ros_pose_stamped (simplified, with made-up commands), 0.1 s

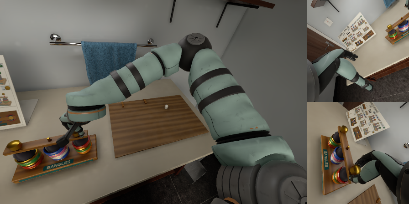R 504 -21 138, 0 -2 -100, 91 43 -1, 30, tips 12 18 104, 17 61 105, 3 61 106. L 337 401 306, 0 0 -100, -100 0 0, 81, tips 13 10 103, 18 -89 104, 3 -90 105. Base. Head -37 31. Camera 187 -52 522, 55 -51 -66, -58 -80 14
right_pose: {position: {x: 0.5041, y: -0.0208, z: 0.1382}, orientation: {x: 0.536, y: 0.844, z: -0.008, w: 0.003}}
right_gripper: {position: 0.0303}
right_thumb: {thumb_x: 0.0122, thumb_y: 0.0178, thumb_z: 0.1045}
right_index: {index_x: 0.0175, index_y: 0.0608, index_z: 0.1052}
right_middle: {middle_x: 0.0034, middle_y: 0.0606, middle_z: 0.1056}
left_pose: {position: {x: 0.3367, y: 0.4006, z: 0.3056}, orientation: {x: 0.707, y: -0.707, z: 0.001, w: 0.000}}
left_gripper: {position: 0.0806}
left_thumb: {thumb_x: 0.0128, thumb_y: 0.0103, thumb_z: 0.1033}
left_index: {index_x: 0.0178, index_y: -0.0891, index_z: 0.1043}
left_middle: {middle_x: 0.0034, middle_y: -0.0895, middle_z: 0.1052}
base: {forward: 0.0000, left: 0.0000, turn_left: 0.000}
head: {pan: -0.642, tilt: 0.540}

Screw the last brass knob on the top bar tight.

right_pose: {position: {x: 0.5061, y: -0.0205, z: 0.1387}, orientation: {x: 0.417, y: 0.909, z: 0.001, w: 0.000}}
right_gripper: {position: 0.0298}
right_thumb: {thumb_x: 0.0123, thumb_y: 0.0180, thumb_z: 0.1045}
right_index: {index_x: 0.0174, index_y: 0.0609, index_z: 0.1052}
right_middle: {middle_x: 0.0035, middle_y: 0.0605, middle_z: 0.1057}
left_pose: {position: {x: 0.3370, y: 0.4006, z: 0.3055}, orientation: {x: 0.707, y: -0.707, z: 0.001, w: 0.000}}
head: {pan: -0.640, tilt: 0.541}
